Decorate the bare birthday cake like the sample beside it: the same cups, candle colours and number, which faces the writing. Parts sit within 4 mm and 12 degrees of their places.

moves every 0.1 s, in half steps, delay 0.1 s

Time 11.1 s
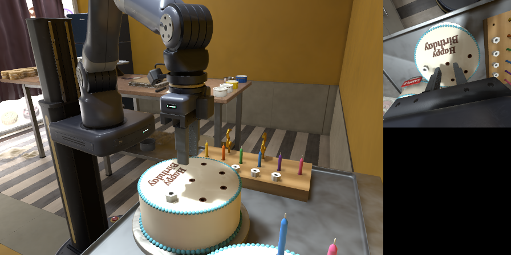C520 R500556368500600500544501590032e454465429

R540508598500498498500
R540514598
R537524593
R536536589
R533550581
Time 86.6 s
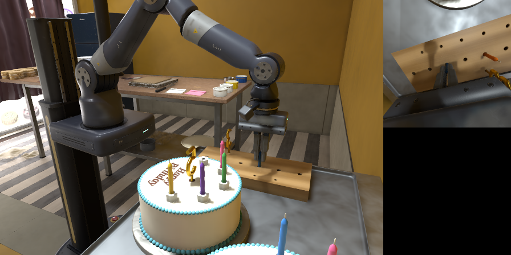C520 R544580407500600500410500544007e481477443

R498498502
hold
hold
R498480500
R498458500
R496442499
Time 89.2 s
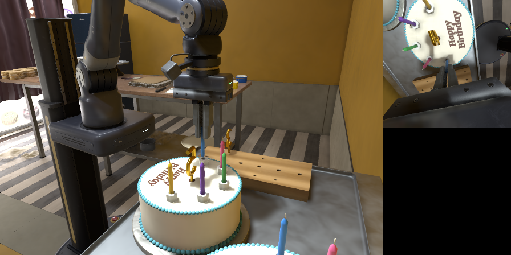C520 R506553381500600500410500544007e454459438

R498514502
hold
R498502500
hold
hold
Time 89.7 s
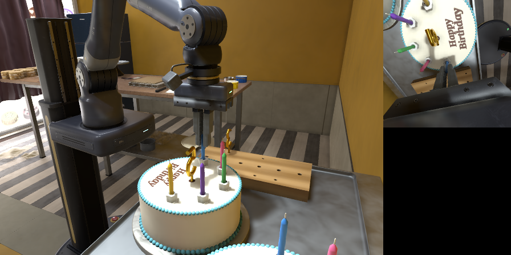C520 R506556381500600500410500544007e455460437

hold
hold
R498500500500500500508
hold
hold
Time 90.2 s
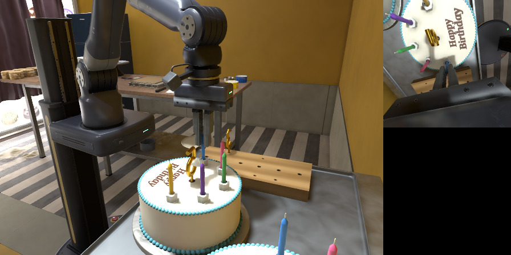C520 R506557381500600500410500544013e455460437

hold
R498492502500500500507
R500474502
R498456502
R496442501
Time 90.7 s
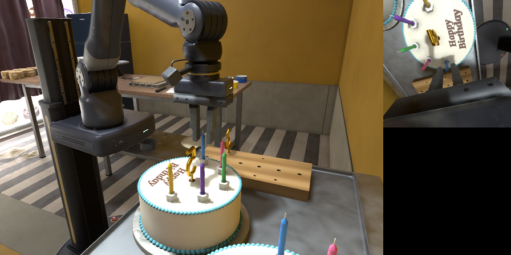C520 R506553381500600500410500544022e455460438

R489434504500500500523
R474422512
R456424521502500500522
R440436531
R440456531
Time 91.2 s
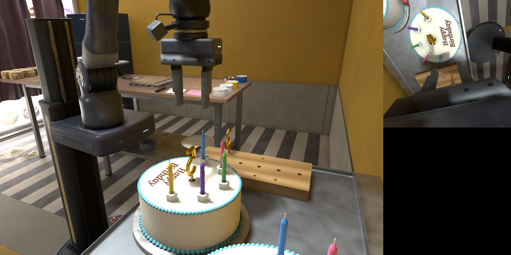C520 R499534384500600500410500544052e448453445

R454474523
R471488513
R487496506
hold
hold
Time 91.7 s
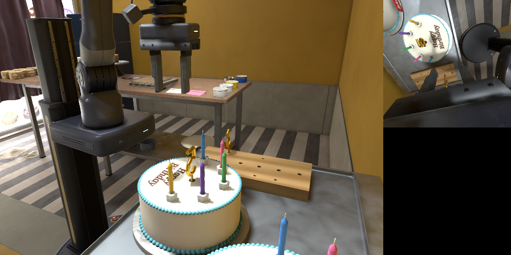C520 R490529388500600500410500544052e440448452

hold
hold
hold
hold
hold
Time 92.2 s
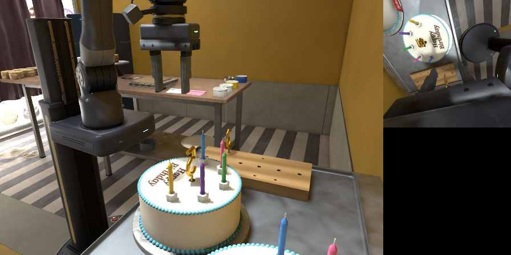C520 R490529388500600500410500544052e440448452

hold
hold
hold
hold
hold
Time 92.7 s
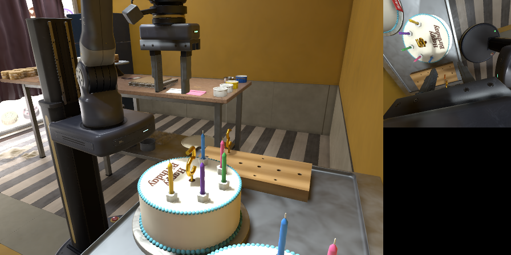C520 R490529388500600500410500544052e440448452

done
